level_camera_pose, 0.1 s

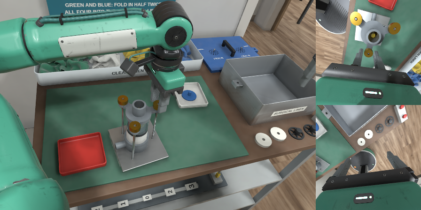R 471 331 436, 0 100 0, 99 0 -13, 110. L 50 412 406, 1 100 0, -44 1 90, 32. Base. Camera 591, 8 72 69, 99 -12 0
R618583359500600500599500487110 L512603352501600500456501590032 B500500500

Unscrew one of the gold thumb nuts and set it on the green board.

L512603351501600500503500600032
